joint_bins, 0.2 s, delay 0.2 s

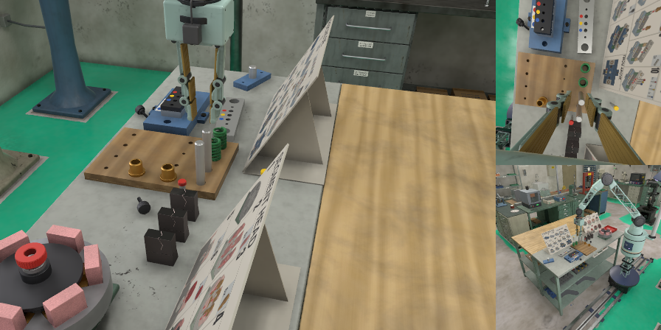R joints 47 40 106 2 33 -49, 550 -547 1017, 2 0 -100, 1 -100 0, 38. Torso joints 225. Base. Camera -358 -855 1515, 81 18 -56, 23 -97 2

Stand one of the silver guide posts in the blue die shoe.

128 128 128 128 128 127 55 128 128 128 128
